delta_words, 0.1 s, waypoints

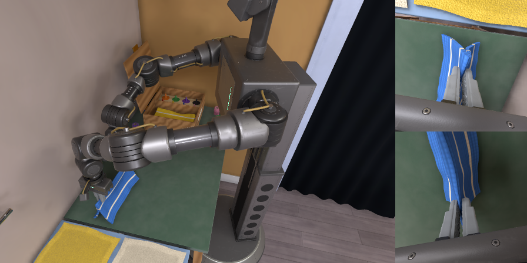R -284 854 726, -1 100 0, -96 -1 29, 6. L -336 855 553, 0 100 0, -96 0 29, 6. Base. Camera 969, 4 65 76, 100 -6 0

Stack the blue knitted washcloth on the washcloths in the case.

R right 15 up 46 near 3 ccw 1 tipright 1 open 1 L right 9 up 46 near 1 ccw 1 open 1 B500500501
